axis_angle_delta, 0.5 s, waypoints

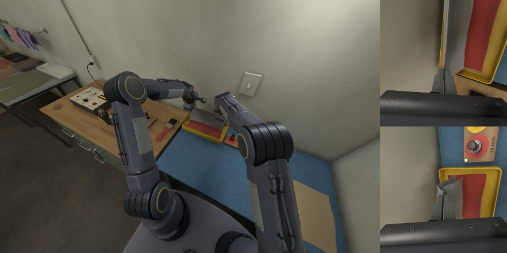R 624 120 992, 49 1 -87, -87 -1 -49, 2. L 624 315 992, 49 0 -87, -87 -1 -49, 2. Base. Camera 42 38 1539, 58 31 -76, 47 -88 0

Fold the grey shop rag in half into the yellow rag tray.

right position: 2.6 0.1 0.3; rotation: -0.13 -0.99 0.01 3.3; gripper: 0.0
left position: 2.6 0.0 0.4; rotation: 0.04 -1.00 0.00 3.3; gripper: 0.0
base: 0.0 0.0 0.0
